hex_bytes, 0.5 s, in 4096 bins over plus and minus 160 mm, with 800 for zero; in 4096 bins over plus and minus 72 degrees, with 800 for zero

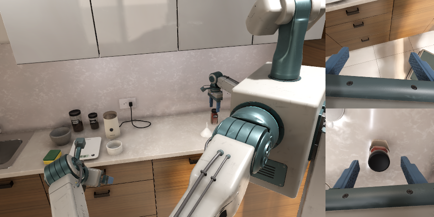R 304 709 1457, -1 100 1, -33 -1 94, 75. L -257 535 623, 5 71 71, 98 11 -17, 110. Camera 1730, -2 43 90, 100 5 0

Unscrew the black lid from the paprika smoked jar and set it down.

8088008588068027FEFF47FC8077F6800800800000
